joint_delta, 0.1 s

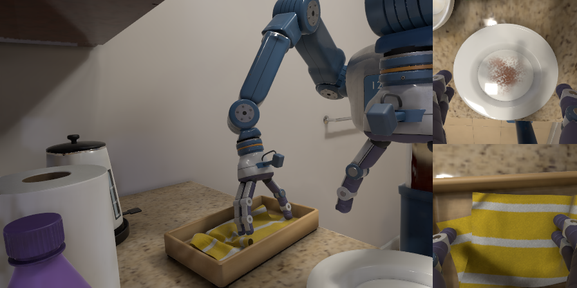R joints 127 -12 93 49 -36 -37, 579 -74 45, 6 35 -94, 99 8 9, 122, tips 0 -71 145, 12 68 146, -12 68 146. L joints 129 0 67 0 -61 90, 659 225 162, 0 0 -100, 0 -100 0, 126, tips 0 75 145, 12 -74 147, -12 -74 147. Torso joints 790. Camera 1006 357 302, -57 -81 -14, -81 58 -6

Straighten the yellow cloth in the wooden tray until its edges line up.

R499489501519506493499t500501500i500500500m500500500 L498500497500498500500
